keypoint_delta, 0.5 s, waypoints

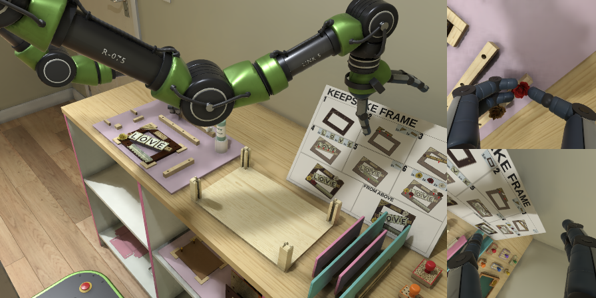R 383 442 757, 69 71 16, 69 -71 16, 126, tips 0 -75 146, 12 74 147, -12 74 147. L -163 740 1241, 0 100 0, 16 0 99, 17, tips 0 18 128, 12 -14 131, -12 -18 130. Base. Camera 769, 0 60 80, 100 -1 0

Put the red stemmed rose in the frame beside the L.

R500500500i500500500m500500500 L470477457496500483502499513t500493497i500507496m500508497 B500500500
